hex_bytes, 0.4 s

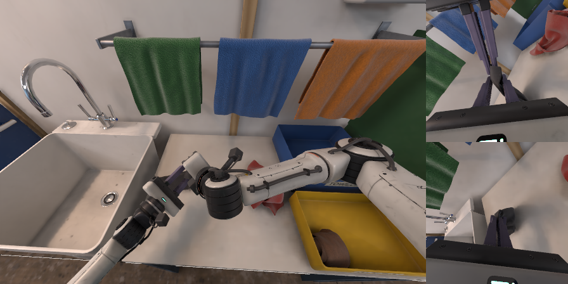R -62 408 290, -31 64 70, 59 71 -39, 5. L -77 439 313, 55 0 83, 57 73 -37, 28. Base. Head 0 45. Camera 1358, 0 71 71, 100 0 0

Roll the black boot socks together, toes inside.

7FA80E80A800800800F30800800800800800800CB3800800800800800
